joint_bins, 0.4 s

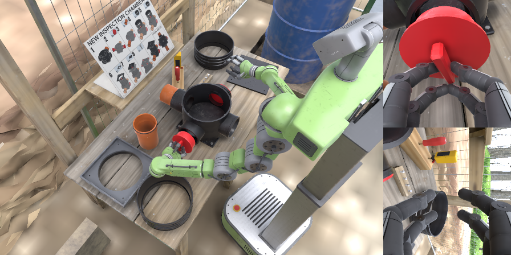R joints 3 -13 16 105 29 -47 -2, 622 -178 291, 93 14 -35, 35 0 94, 32, tips 18 -24 147, 18 24 147, -18 24 147, -18 -23 146. L joints 40 6 22 49 87 -113 -2, 488 290 87, 34 -71 -62, -94 -21 -27, 8, tips 19 10 145, 18 -14 145, -18 -3 142, -18 7 144. Torso joints 691. Base. Camera -150 749 1474, 42 -36 -83, -65 -76 0

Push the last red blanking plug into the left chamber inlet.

128 128 128 128 128 128 128 65 128 128 128 128 128 128 128 128 128 128 128 128 131 153 107 99 143 131 107 0 128 130 130 128 126 130 128 126 130 128 130 131 128 128 128 128
